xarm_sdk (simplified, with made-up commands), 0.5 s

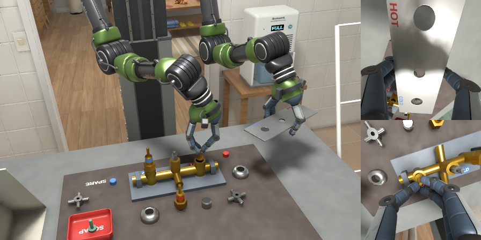R 569 77 117, 6 -15 -99, -20 -97 13, 0, tips 0 -10 146, 12 7 147, -12 4 145. L 577 329 153, -1 0 -100, 92 40 -1, 56, tips 0 38 145, 12 -35 146, -12 -35 146. Base. Camera 1346 -131 693, -84 17 -51, 22 98 -4
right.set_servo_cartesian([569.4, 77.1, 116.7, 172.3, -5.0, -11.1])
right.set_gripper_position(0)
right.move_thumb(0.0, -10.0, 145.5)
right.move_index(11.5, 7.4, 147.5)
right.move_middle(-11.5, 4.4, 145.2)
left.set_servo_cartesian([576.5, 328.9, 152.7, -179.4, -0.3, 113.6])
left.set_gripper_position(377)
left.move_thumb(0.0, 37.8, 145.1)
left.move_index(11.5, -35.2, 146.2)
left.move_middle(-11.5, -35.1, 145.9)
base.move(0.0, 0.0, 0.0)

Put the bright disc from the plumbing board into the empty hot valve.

right.set_servo_cartesian([568.7, 76.0, 107.8, 172.3, -5.0, -11.1])
right.move_thumb(0.0, -7.4, 144.3)
right.move_index(11.5, 1.4, 145.2)
right.move_middle(-11.5, 4.0, 145.1)
left.set_servo_cartesian([576.4, 328.6, 153.5, -179.4, -0.3, 113.6])
left.set_gripper_position(276)
left.move_thumb(0.0, 30.2, 144.0)
left.move_index(11.5, -30.6, 145.4)
left.move_middle(-11.5, -31.0, 145.6)
